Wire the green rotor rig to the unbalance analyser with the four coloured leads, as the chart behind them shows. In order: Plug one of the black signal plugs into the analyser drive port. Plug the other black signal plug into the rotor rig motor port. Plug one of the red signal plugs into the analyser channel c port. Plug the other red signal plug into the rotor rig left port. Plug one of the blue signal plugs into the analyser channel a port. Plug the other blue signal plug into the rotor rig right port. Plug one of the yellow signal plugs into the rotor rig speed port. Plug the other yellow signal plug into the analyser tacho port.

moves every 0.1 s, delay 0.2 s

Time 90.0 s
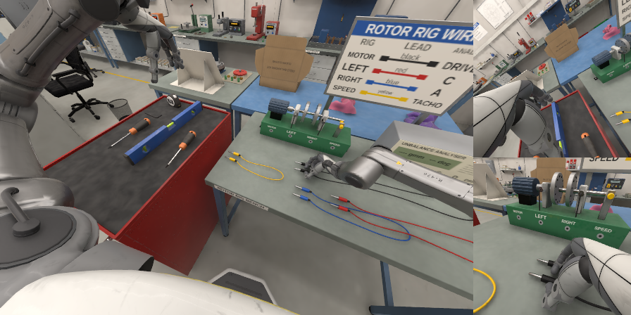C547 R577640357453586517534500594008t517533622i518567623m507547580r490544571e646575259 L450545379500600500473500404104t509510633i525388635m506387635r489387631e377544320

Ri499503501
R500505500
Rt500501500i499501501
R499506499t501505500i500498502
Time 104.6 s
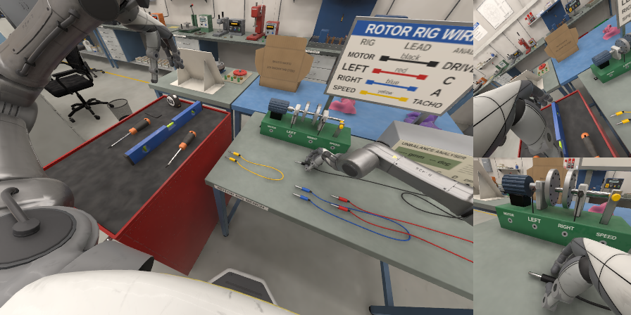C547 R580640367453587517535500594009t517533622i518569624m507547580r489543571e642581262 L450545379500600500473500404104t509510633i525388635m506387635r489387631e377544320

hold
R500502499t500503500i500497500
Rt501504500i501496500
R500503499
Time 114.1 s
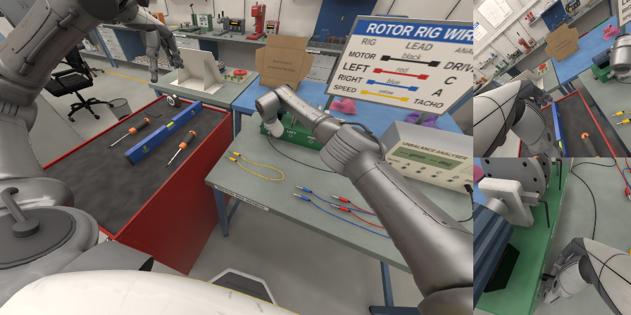C547 R545631412484578561574550456000t518540622i520562623m507549568r489547560e570569316 L450545378500600500473500404104t509510633i525388635m506387635r489387631e377544319

Rt500499500
Ri500500499
R500499497t499496499i499503499
R499499496t499495500i499505500m500499505r500498504
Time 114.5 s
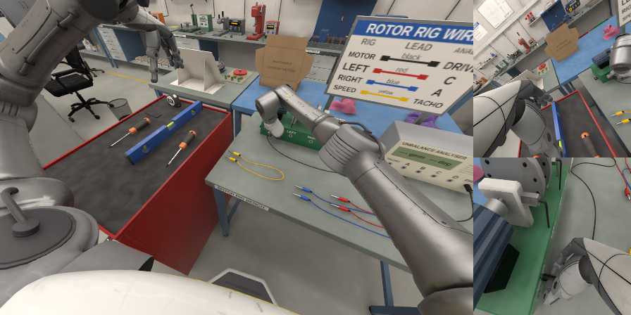C547 R545631412484578561574550455003t518538622i519564624m507549568r489547560e569568316 L450545378500600500473500404104t509510633i525388635m506387635r489387631e377544320

R500496494t499496500i499505500m500498508r500499506
R502487489i500502500m500498508r500499506
R502479484500499500500m500500506r500499506
R497475479501495499500m500500504r500498505
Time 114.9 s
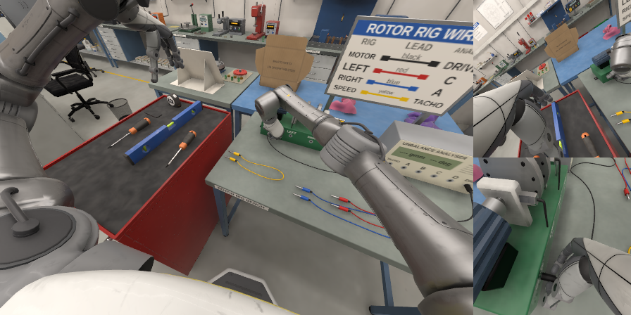C547 R544631411484578561574550455009t517533622i518568623m507548572r489545564e571569316 L450545378500600500473500404104t509510633i525388635m506387635r489387631e377544320

R492474474501489497500i500500501m500500503
R493477464502482494500e535501491
R502483456503477492500r500500501e548502484
R521493452503476492500e558505476
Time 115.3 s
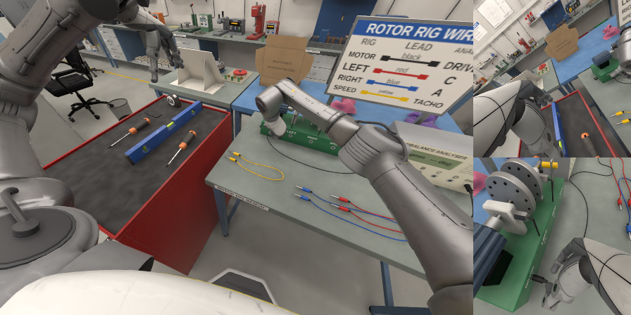C547 R543622405482577561577549460009t517533622i518569623m507547579r489544570e583567314 L450545378500600500473500404104t509510633i525388635m506387635r489387631e377544320

R535502450503477493500e564503468
R541507450502477493500e564500462
R542507451502477493500
R541506451502477493500
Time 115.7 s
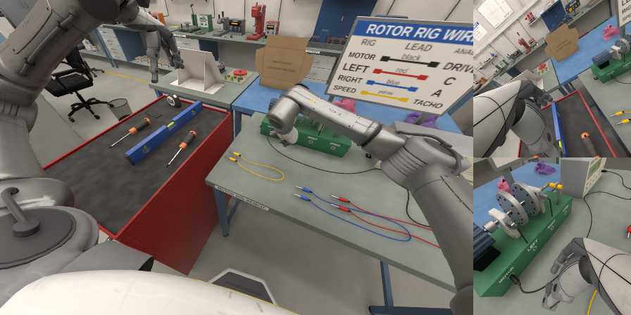C547 R549617384470576557592540495009t517533622i518569624m507547580r489543571e608569304 L450545379500600500473500404104t509510633i525388635m506387635r489387631e377544320

R541505451502477493500
R542506451503477493500
R542506451503477493500
R542506450503477493500
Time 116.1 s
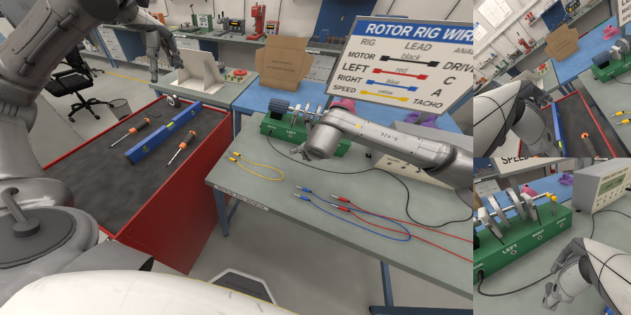C547 R566620363461578549592529528009t517533622i518569624m507547580r489543571e633565283 L450545379500600500473500404104t509510633i525388635m506387635r489387631e377544320

R541506451503477493500
R541505452503477493500
R540505452503477493500
R540506452503477493500
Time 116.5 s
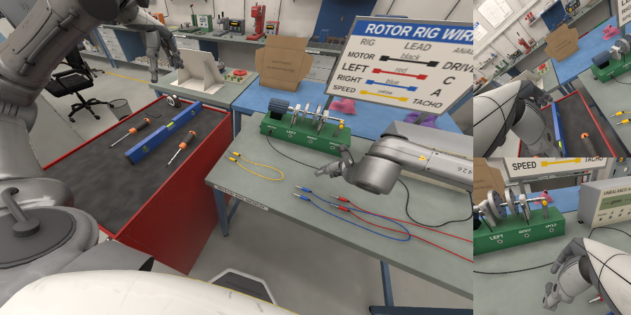C547 R584623342455581538579517559009t517533622i518569624m507547580r489543571e651557254 L450545379500600500473500404104t509510633i525388635m506387635r489387631e376544320

R539505453503478494500
R536504457503480494500
R531504463503482495500
R524503473502487497500
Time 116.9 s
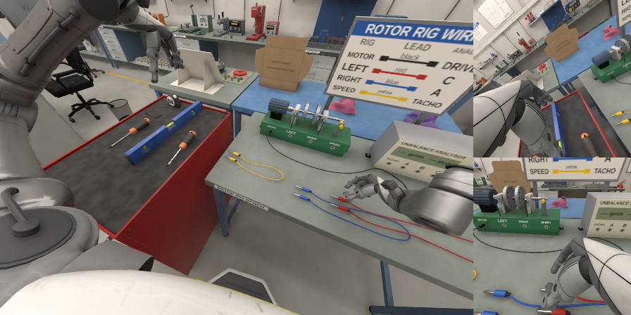C547 R601626321453584526556506582009t517533622i518569624m507547580r489543571e656542225 L450545379500600500473500404104t509510633i525388635m506387635r489387631e377544320

R516502483501492498500
R508501492501496499500
R502500497
hold
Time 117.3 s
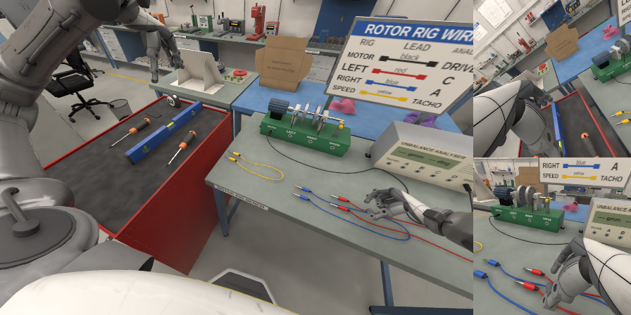C547 R611627309454586519539500592009t517533622i518569624m507547580r489543571e654533213 L450545379500600500473500404104t509510633i525388635m506387635r489387631e377544321

hold
hold
hold
R498500500
hold
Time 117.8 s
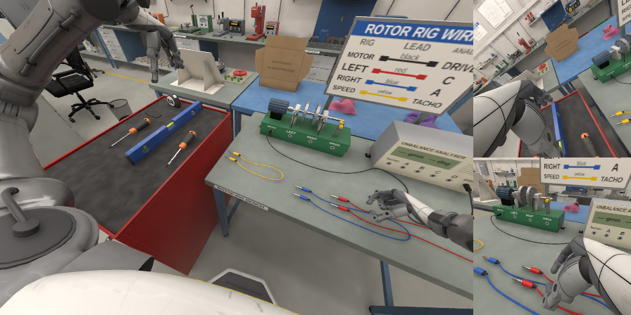C547 R612627308453586519538500593009t517533622i518569624m507547580r489543571e654532212 L450545379500600500473500404104t509510633i525388635m506387635r489387631e377544320

R498500499
hold
hold
R490505503
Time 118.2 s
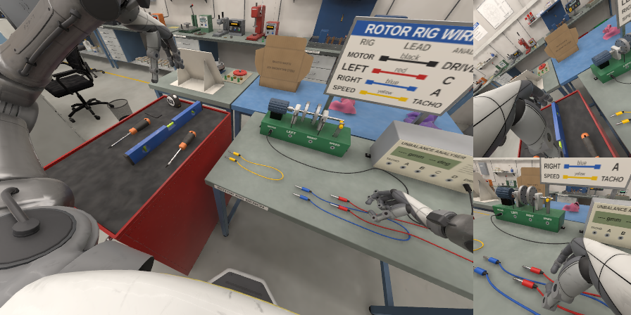C547 R612628308453586519538500593009t517533622i518569624m507547580r489543571e654533212 L450545379500600500473500404104t509510633i525388635m506387635r489387631e377544320

R482512507499501500500
R477517509
R477518509500502499500e504526521
R482517507
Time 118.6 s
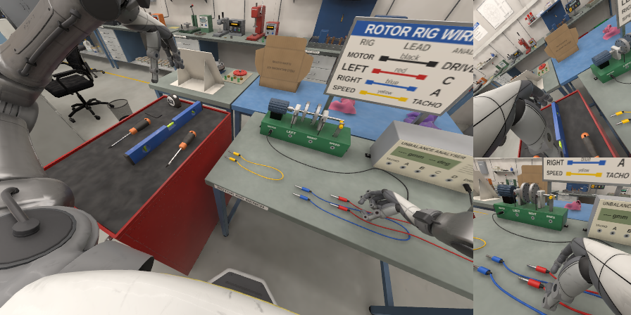C547 R607631311453586519538501592009t517533622i518569624m507547580r489543571e655536215 L450545379500600500473500404104t509510633i525388635m506387635r489387631e377544321

R489515504
R494514501
R497513499
R498507499
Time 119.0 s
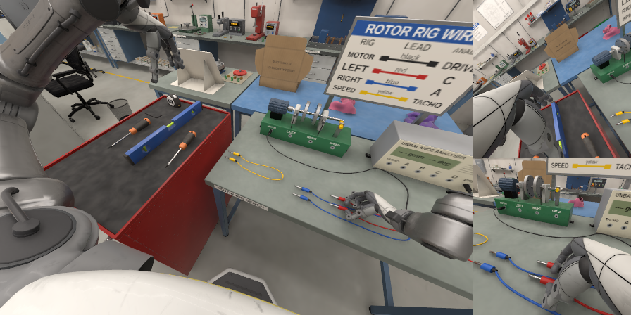C547 R600639313454587519540501592009t517533622i518569624m507547580r489543571e656546222 L450545379500600500473500404104t509510633i525388635m506387635r489387631e377544320

R499506499
Ri499502501
Ri498504501
Ri498505502
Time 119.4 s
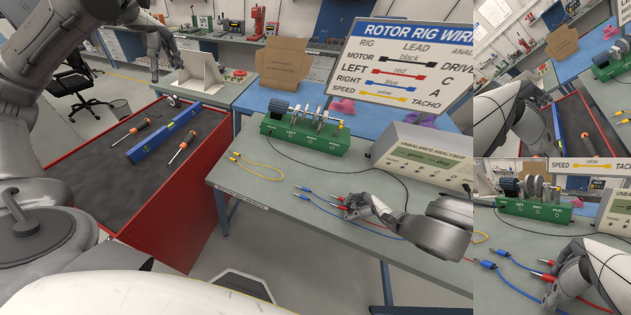C547 R600641314455587521540499592007t517533622i519565622m507547580r489543571e657549223 L450545379500600500473500404104t509510633i525388635m506387635r489387631e377544321

Ri498506502
Rt500501500i498504502
Rt501504500i500499502
R500506499t501505500i500498502
Rt501505500i500498501
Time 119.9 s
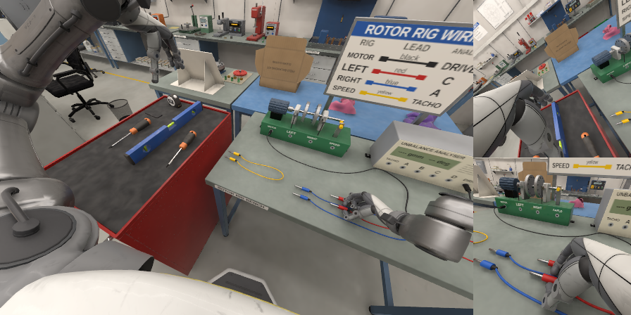C547 R600641314455587521540498592007t517533622i519565622m507547580r489543571e657549223 L450545379500600500473500404104t509510633i525388635m506387635r489387631e377544321

R500505499499500501500t500502499
Rt501511497i501492497m500500498r500500498
R500505498t502519493i503484492m500500496r500500497
Rt502523491i504481489r500500497
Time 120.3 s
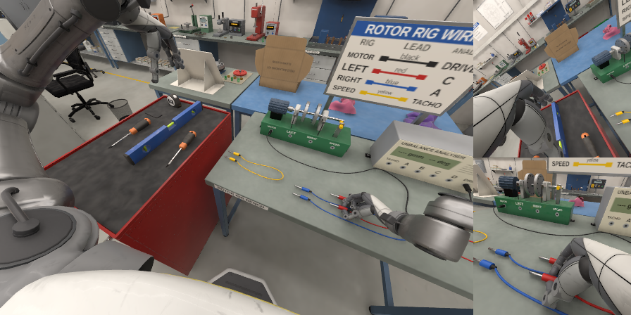C547 R600641314454587521540499592002t517536622i519561622m507547580r489543571e656550223 L450545379500600500473500404104t509510633i525388635m506387635r489387631e377544321

Rt502522491m500500497r500500497
Rt502521491i504482490m500500497r500500497
Rt502521491m500500497r500500497
R500503498t502521492m500500497r500500497
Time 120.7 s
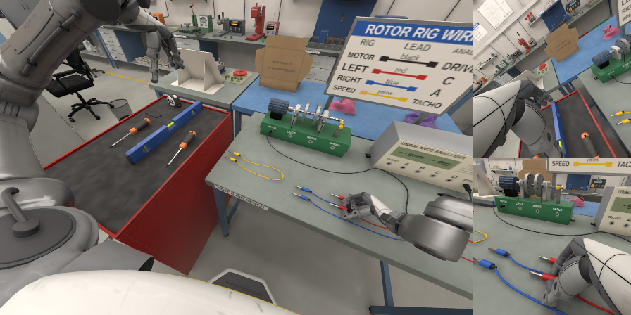C547 R600642314454586521540499592000t518538621i519560621m507547576r489543568e657550223 L450545379500600500473500404104t509510633i525388635m506387635r489387631e377544321

R500496498499502500500t502521492m500500497r500501497
R501486498499504501500t502521492m500500497r500501497
R507475498499507502500t502520492m500500497r500501497
R516469499499511503500t501515495i502487494m500501497
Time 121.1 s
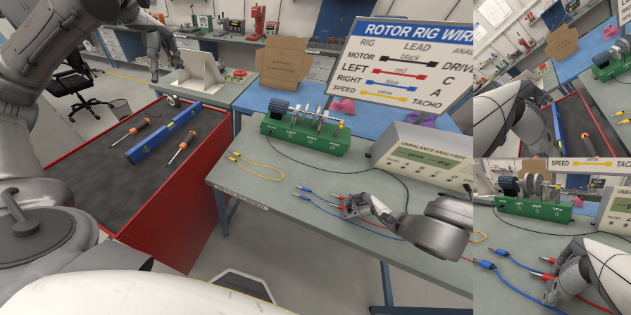C547 R600641314455587521541500591000t518538621i519561622m507547572r489544564e656549223 L450545379500600500473500404104t509510633i525388635m506387635r489387631e377544321

R528466499498516504500t501513495i502488494r500501498
R539466500497521505500t501516494i503486493r500502499
R548474501497524506500t502518492i504483491
R553486501497526506500t502520491i504482489
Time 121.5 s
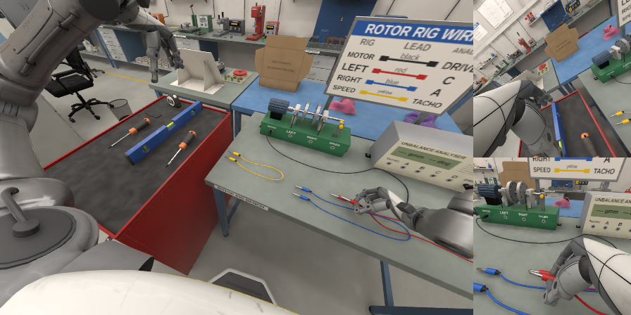C547 R607629314455585526556504583000t518538622i519561622m507548568r489545561e656540217 L450545379500600500473500404104t509510633i525388635m506387635r489387631e377544320

R556495502497526506500t502521491i503481489
R557500502497526506500t502521491
R556501502497527506500t502521491
R556501501497527506500t502521491
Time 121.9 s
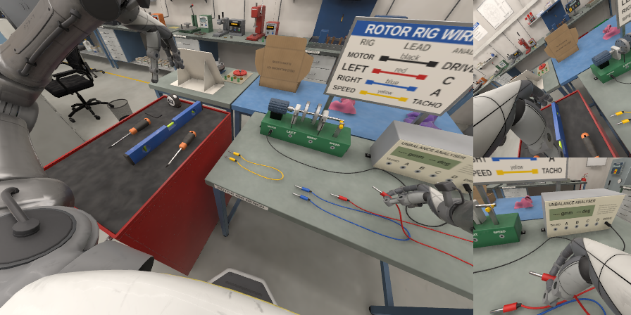C547 R627621315459583537579512560000t518538622i519561622m507548568r489547560e654533211 L450545379500600500473500404104t509510633i525388635m506387635r489387631e377544321

R556501502497527505500t502521491
R556501502497527505500t502521491e502505513
R556501503497526506500t502521491e503508515
R555500503497526505500t502521491e503510517
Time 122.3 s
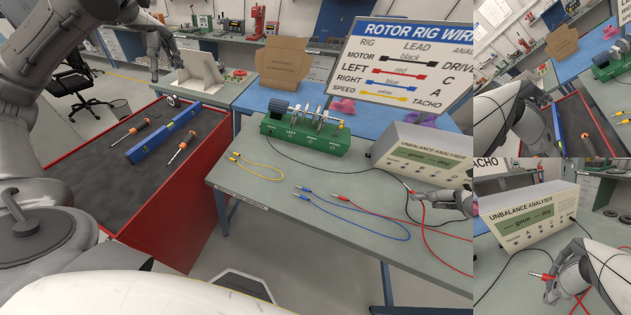C547 R655622317469581550595525519000t518538622i520561622m507548568r489547560e654534211 L450545379500600500473500404104t509510633i525388635m506387635r489387631e377544320

R548504504497524505500t502521491e504516521
R540505508498521504500t503521491e504519525
R529511512498518503500t503521491
R518515517498515502500t503521491
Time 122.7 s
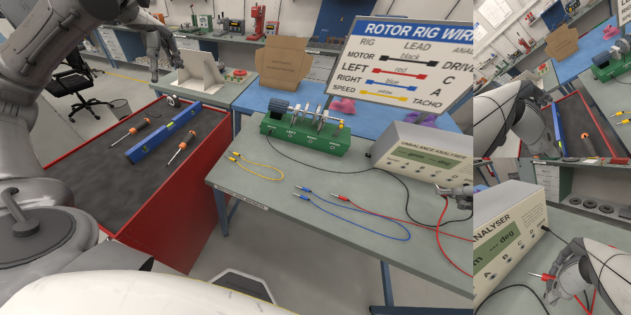C547 R679623319482581555592534481000t518539622i520561622m507548568r489547560e655538217 L450545379500600500473500404104t509510633i525388635m506387635r489387631e376544320

R510515519498511501500t503521491
R506513517499508501500t503521491
R503508510500505500500t503521491
Rt503521491
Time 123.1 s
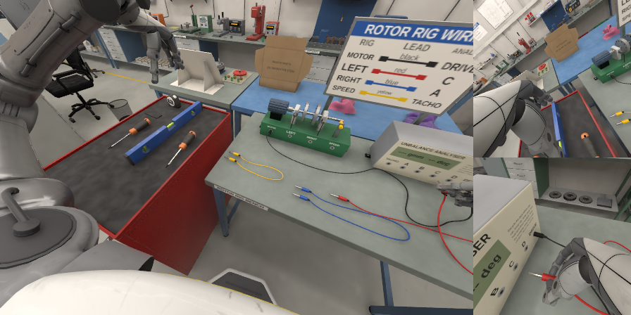C547 R689629325490582556584537461000t518539622i520561622m507548568r489547560e656546229 L450545379500600500473500404104t509510633i525388635m506387635r489387631e376544320

R499499499500501499500t502517493i502484491m500501500
Rt502511496i501489495m500501499r500501499
Rt501509497i500492497
R500499503499500500500
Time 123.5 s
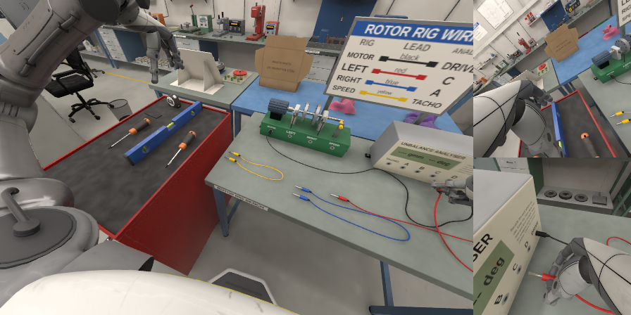C547 R691632328493582556581537455000t518539622i520561622m507548568r489547560e655549232 L450545379500600500473500404104t509510633i525388635m506387635r489387631e376544320

R501498505499501501500i501491496r500499500
R502498506498501501500
R503497506498501501500
R502498506
